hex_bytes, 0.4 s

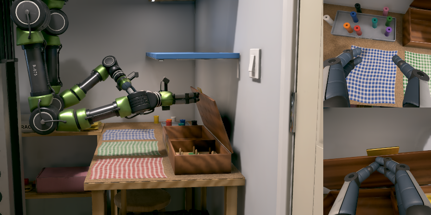R 130 181 1584, 100 -4 8, 8 0 -100, 0, tips 0 -3 144, 12 5 146, -12 5 146. L -109 247 1960, 61 79 6, 9 0 -100, 70, tips 0 44 145, 12 -43 146, -12 -43 146. Base. Camera 410, 0 14 99, 100 1 0

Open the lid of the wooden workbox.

84880195780283E7F9FFF80080080080080080080080080080080080080080080070F800800800800800800800800800800800800
